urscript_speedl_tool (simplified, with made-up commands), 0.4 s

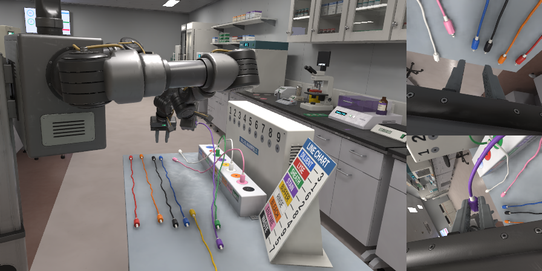R -24 284 1270, 18 50 85, -12 87 -49, 15. L -173 409 1444, -11 90 43, -97 0 -24, 32. Base. Camera 519, 1 25 97, 100 -5 0

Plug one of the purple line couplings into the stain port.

right: speedl(in_tool([0.049, 0.005, 0.045, -0.03, 0.30, -0.62]), a=5)
right: rq_move(254)
left: speedl(in_tool([0.000, 0.000, 0.000, 0.00, 0.00, 0.00]), a=5)
left: rq_move(180)
set_base([0.000, 0.000, 0.000])
